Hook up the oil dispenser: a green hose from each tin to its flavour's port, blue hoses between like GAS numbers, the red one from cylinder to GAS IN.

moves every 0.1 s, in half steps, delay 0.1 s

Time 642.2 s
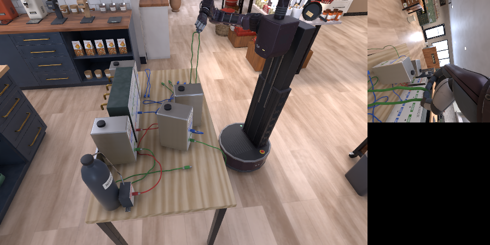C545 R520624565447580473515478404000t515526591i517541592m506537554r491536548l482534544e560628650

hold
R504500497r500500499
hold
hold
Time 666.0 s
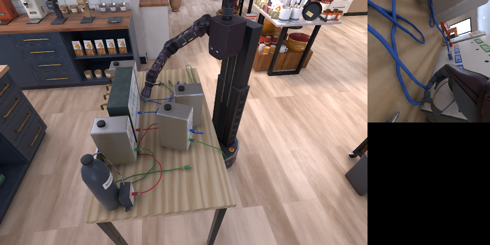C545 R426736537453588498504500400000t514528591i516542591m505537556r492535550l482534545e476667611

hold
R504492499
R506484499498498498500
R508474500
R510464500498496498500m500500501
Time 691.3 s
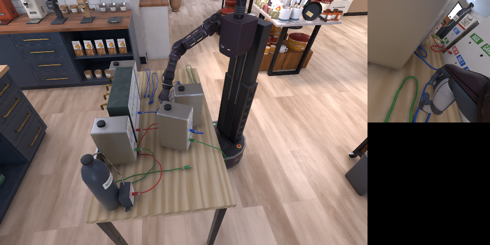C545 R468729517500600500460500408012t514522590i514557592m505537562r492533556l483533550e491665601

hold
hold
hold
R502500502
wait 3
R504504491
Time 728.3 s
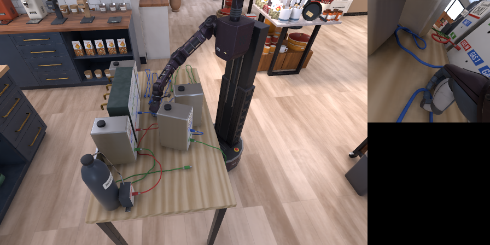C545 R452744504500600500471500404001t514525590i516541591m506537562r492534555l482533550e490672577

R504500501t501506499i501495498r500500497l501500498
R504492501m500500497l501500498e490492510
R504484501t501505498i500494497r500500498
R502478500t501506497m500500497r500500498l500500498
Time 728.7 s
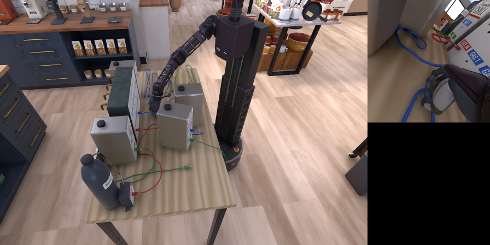C545 R452743505500600500471500404000t514527590i519541592m506537559r492534553l483533548e490671578

R502474500t501507497m500500497r500500498l500500498
R502470500i499494496r500500498
R502472500m500500498r500500498l500500498
Rm500500498r500500498
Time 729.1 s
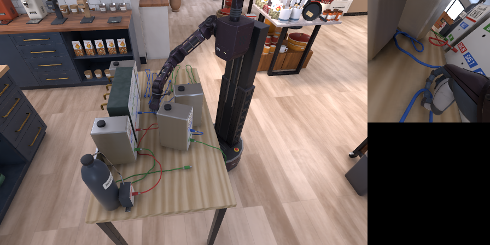C545 R452739505500600500471500404000t514527591i518541592m506537555r492534551l482533545e487669581

Rm500501498l500501498
Rr500501498
hold
R502498500l500501499
R502492502500498502500r499501499
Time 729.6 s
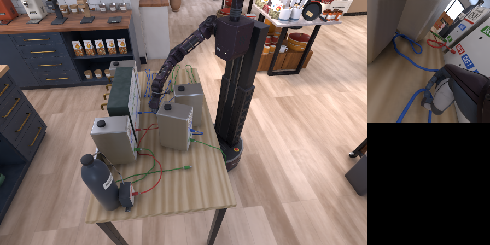C545 R452737505500600500471500404000t514527591i516541592m506538553r492534548l482534543e487669582

R502484502
R503472506499494504500l500501500
R503462507499492504500r500501500
R502452512499490506500
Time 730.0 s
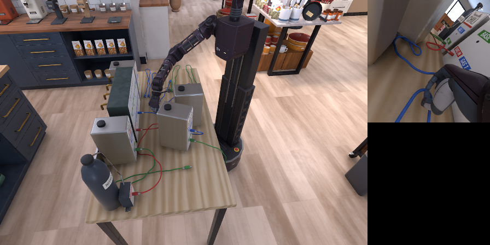C545 R452733506498600500474499404000t514527591i516541592m506538553r491535547l482535543e486668584

R504446511497488507500
R507440515498484509500
R510438519498482511500
R510430522496480511500
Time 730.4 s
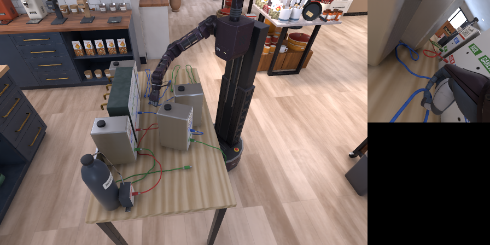C545 R452722508493600498483497402000t514527591i516541592m506538553r492536547l482535543e482664591

R513426526494478511500
R514416528494476513500
R514412530494476513500
R514406528496480509500
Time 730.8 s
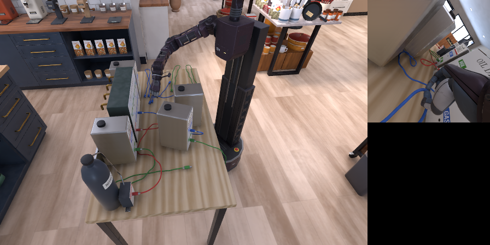C545 R454706514484598492499492400000t514527591i516541592m506538553r492536547l482535543e479658602

R513406526495484507500e486452543
R511404524495490505500
R510406522494494503500
R510404520492496502500
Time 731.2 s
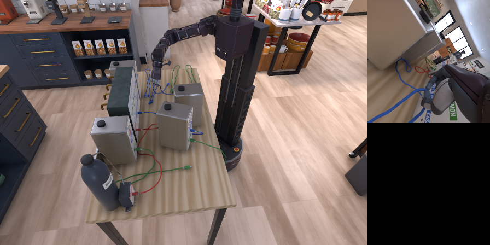C545 R456687519480597487509488401000t514527591i516541592m506538553r492536547l482535543e477649611

R508404521490494502500
R508404523490494502500
R510406520492494502500
R512410518493496503500
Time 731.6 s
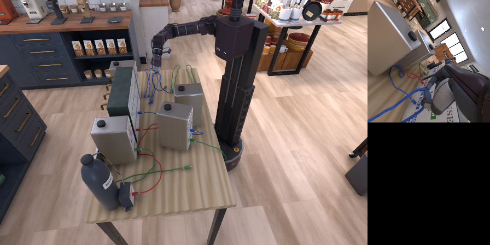C545 R457668524479596480513482402000t514527591i516541592m506538553r492536547l482535543e476642618

R511420516493496503500
R509434513494496501500
R506444509496496501500
R505452507496498501500
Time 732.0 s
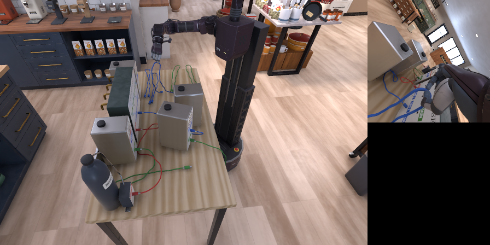C545 R459653527478594475516478404000t514527591i516541592m506538553r492536547l482535543e476636621

R507458507496498503500
R507460505496498503500
R507462505496498501500e501482506
R505462505496498501500e501482506
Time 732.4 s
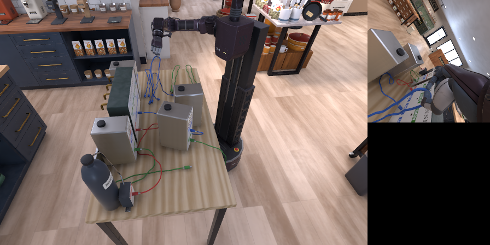C545 R459644528477593472517476405000t514527591i516541592m506538553r492536547l482535543e476633622

R505462503e498480502
R506462501498496502500e498488500
R506460501496496503500
R506460499
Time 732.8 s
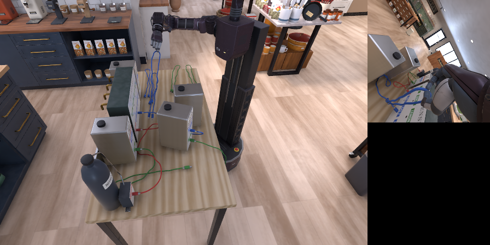C545 R460636529477592470520474405000t514527591i516541592m506538553r492536547l482535543e476629622

R506460497496498501500
R503462495
R503470495
R504478497498500502500
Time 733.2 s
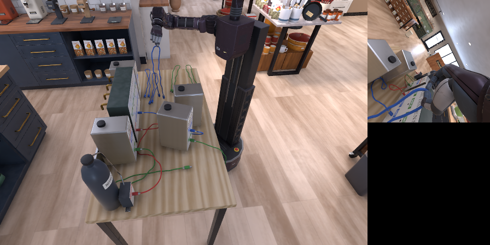C545 R460629528477592467521472406000t514527591i516541592m506538553r492536547l482535543e475627621

R504484497
hold
hold
hold
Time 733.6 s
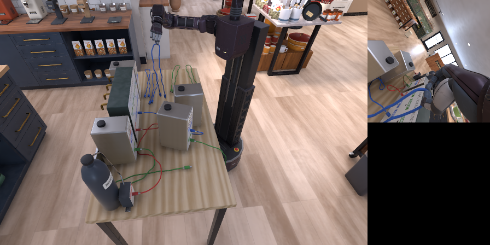C545 R460626528476591467521471407000t514527591i516541592m506538553r492536547l482535543e474626620

hold
hold
hold
hold
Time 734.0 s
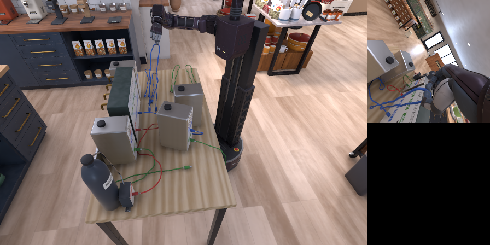C545 R460626528476591467521471407000t514527591i516541592m506538553r492536547l482535543e474626620

hold
hold
hold
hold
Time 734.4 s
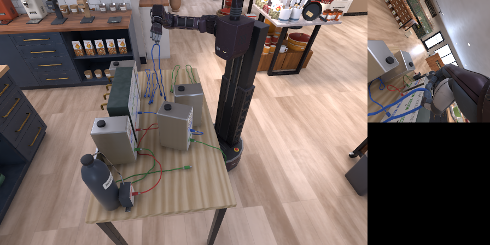C545 R460626528476591467521471407000t514527591i516541592m506538553r492536547l482535543e474626620

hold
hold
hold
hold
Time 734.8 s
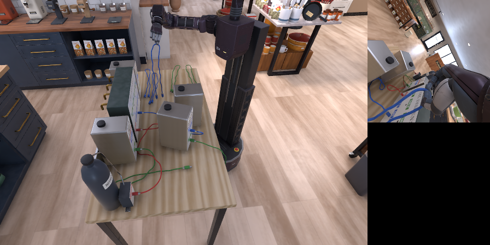C545 R460626528476591467521471407000t514527591i516541592m506538553r492536547l482535543e474626620

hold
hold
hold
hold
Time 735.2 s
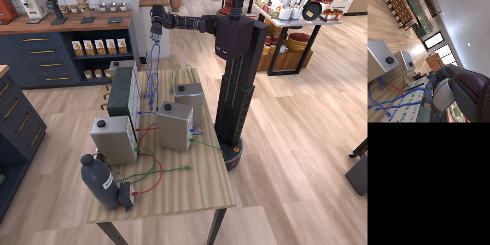C545 R460626528476591467521471407000t514527591i516541592m506538553r492536547l482535543e474626620

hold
R504502497
R504506497
R503510495
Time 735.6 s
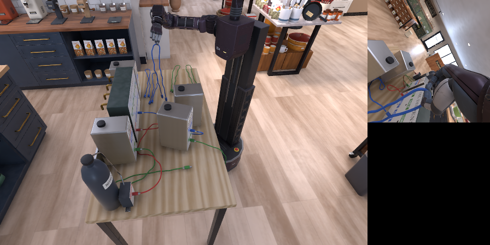C545 R460627528476591467521471407000t514527591i516541592m506538553r492536547l482535543e474626620

R503514495
R503516493
R503516493
R503516493
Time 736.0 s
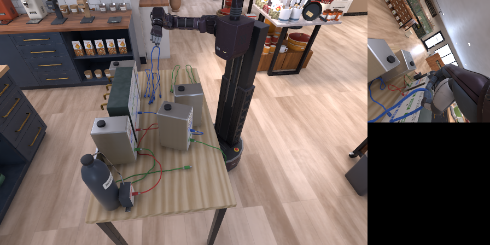C545 R460630527476591467521471407000t514527591i516541592m506538553r492536547l482535543e475627620

R503516495
R505514495
R503514495
R503516495
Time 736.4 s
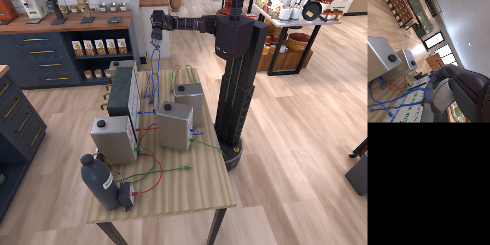C545 R460633526476591467521471407000t514527591i516541592m506538553r492536547l482535543e475629620

R503516495
R504516497
R504516497
R504518499
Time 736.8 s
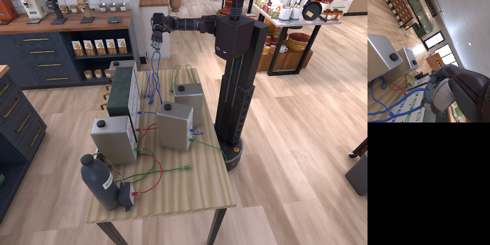C545 R460637526476591467521471407000t514527591i516541592m506538553r492536547l482535543e475630620

R504516499
R502512500
R502508500
R502506500
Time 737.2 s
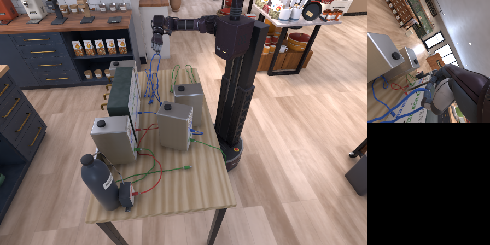C545 R460640526476591467521471407000t514527591i516541592m506538553r492536547l482535543e475632621

hold
R504500497
hold
hold
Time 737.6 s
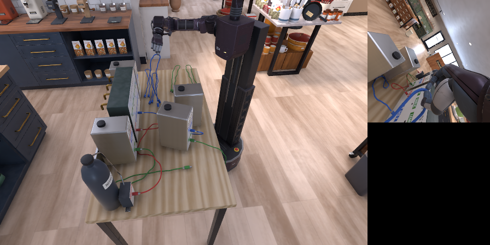C545 R460641526476591467521471407000t514527591i516541592m506538553r492536547l482535543e476632621

hold
hold
hold
hold
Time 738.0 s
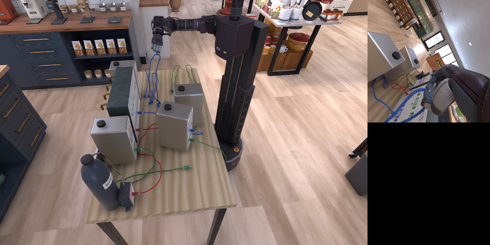C545 R460641526476591467521471407000t514527591i516541592m506538553r492536547l482535543e475632621

hold
hold
hold
hold
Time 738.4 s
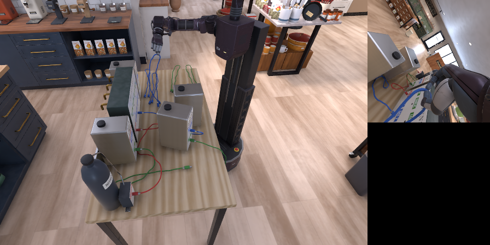C545 R460641526476591467521471407000t514527591i516541592m506538553r492536547l482535543e475632621

hold
hold
R502502508
R500504520
